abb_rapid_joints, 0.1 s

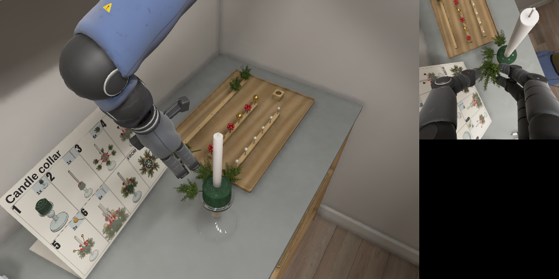R joints 110 21 -129 107 -79 8 16, 701 -223 301, -5 -41 -91, -90 41 -14, 31, tips 0 -27 177, 15 28 178, -15 25 178. Torso joints 919. Base. Camera 370 175 898, 36 -58 -73, -85 -53 0
MoveAbsJ [110.4,20.5,-129.4,107.5,-79.2,8.2,15.7], vmax, fine, tool0;
g_MoveTo 31.0;
Set_thumb [0.0,-27.0,176.6];
Set_index [15.2,27.9,177.7];
Set_middle [-15.2,25.3,177.9];
Set_torso [918.6];
Set_base [0.0,0.0,0.0];

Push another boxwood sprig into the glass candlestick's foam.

MoveAbsJ [108.2,14.5,-129.2,104.6,-79.9,12.7,7.0], vmax, fine, tool0;
g_MoveTo 16.5;
Set_thumb [0.0,-22.2,175.5];
Set_index [15.2,23.8,176.7];
Set_middle [-15.2,21.3,176.9];
Set_base [0.1,0.0,0.0];
